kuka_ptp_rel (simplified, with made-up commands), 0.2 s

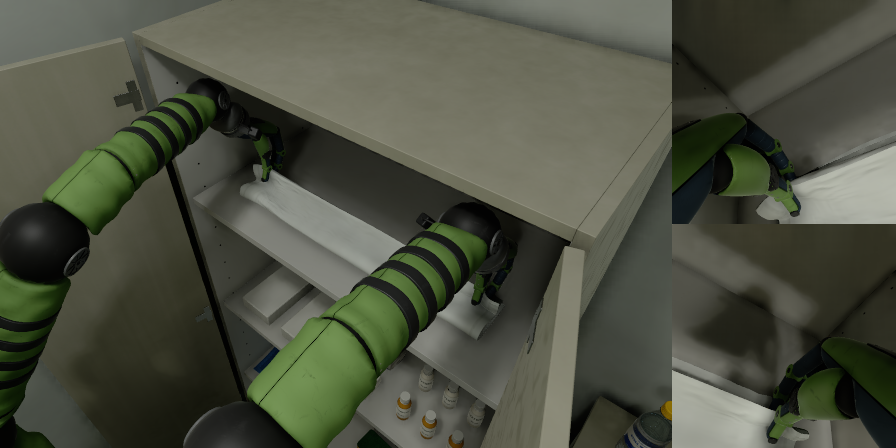R joints -30 29 -33 73 -12 45 13, 753 -254 1272, 1 0 -100, 99 -14 1, 4, tips 15 30 147, 24 49 144, 7 49 144. L joints -47 45 -77 72 35 50 -17, 750 274 1274, 0 0 -100, -99 -14 0, 3, tips 15 -33 147, 24 -51 144, 6 -51 143. Torso joints 536. Camera 209 -428 1924, 54 50 -68, 66 -75 -3

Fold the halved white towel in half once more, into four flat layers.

R: PTP_REL {A1 0.34, A2 0.33, A3 0.11, A4 -0.32, A5 0.27, A6 0.12, A7 -0.15}
R: GRIP(0.5)
L: PTP_REL {A1 0.47, A2 0.17, A3 0.44, A4 -0.27, A5 0.03, A6 -0.02, A7 -0.11}
L: GRIP(0.0)
